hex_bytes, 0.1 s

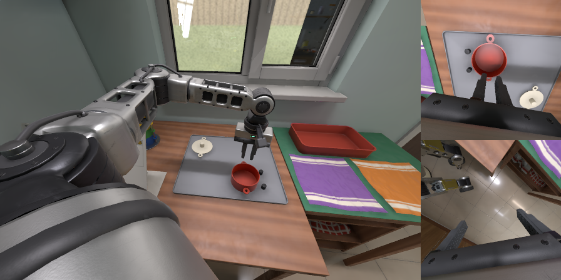R 375 243 -49, 0 100 0, 71 0 71, 110. L 136 373 357, 0 100 0, -96 0 29, 20. Base. Head 45 40. Camera 1318, 0 64 77, 100 0 0

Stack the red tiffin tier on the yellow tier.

80080080080080080000082972B83D80A7FF765D26800800800800800
